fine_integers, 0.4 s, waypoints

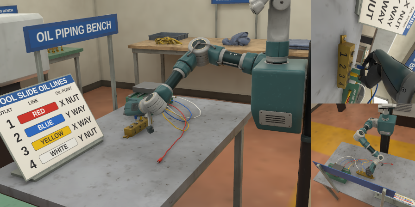R 657 -65 79, 33 -82 -47, 94 35 4, 1, tips 18 35 106, 18 57 108, 6 44 66, -10 42 59, -21 40 53. Base. Camera -113 1278 619, 42 -85 -31, -90 -43 -5
65715,-6475,7865,12405,17369,-6926,103,1756,3465,10598,1846,5691,10779,623,4445,6576,-971,4159,5899,-2117,4046,5335,0,0,0

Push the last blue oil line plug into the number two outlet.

65594,-6411,6642,12289,17459,-6957,0,1844,3829,10423,1902,5461,10578,621,4456,6523,-981,4153,5896,-2078,4051,5348,-3,-1,-1
